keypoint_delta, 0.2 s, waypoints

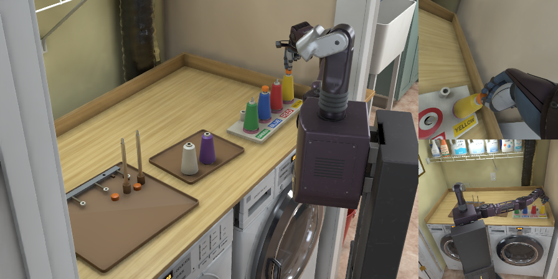R 298 893 1991, -1 100 1, -6 -1 100, 2, tips 12 33 103, 20 51 106, 5 44 102, -8 34 53, -17 32 49. Base. Camera 1054, 0 52 85, 100 0 0

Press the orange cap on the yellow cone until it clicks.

R499495504502501503503501494t502511496i498488496m500499500r500500498l501500499 B500500500
